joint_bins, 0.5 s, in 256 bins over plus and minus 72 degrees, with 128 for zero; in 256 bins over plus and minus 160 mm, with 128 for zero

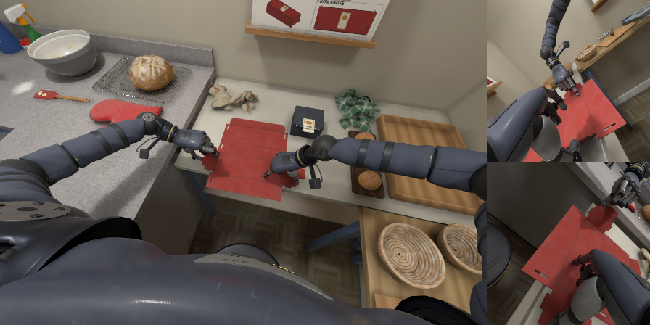R joints 74 33 -110 98 90 -35 -34, 435 -47 16, 2 -8 -100, -3 100 -8, 72, tips 15 -12 123, 15 107 123, 6 43 75, -10 40 66, -22 39 60. L joints 27 61 -49 92 -49 60 86, 425 220 71, 2 -45 -89, -3 89 -45, 36, tips 15 -12 112, 15 -83 114, 6 -44 74, -10 -40 66, -21 -39 59. Torso joints 781. Base. Camera 113 16 636, 50 12 -86, 23 -97 0

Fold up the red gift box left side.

128 128 128 128 127 128 129 196 128 128 128 128 128 128 128 128 128 128 128 128 128 128 128 136 129 122 138 113 122 146 92 129 130 129 128 128 128 128 128 128 128 128 128 128 128 128 128 128 128 128
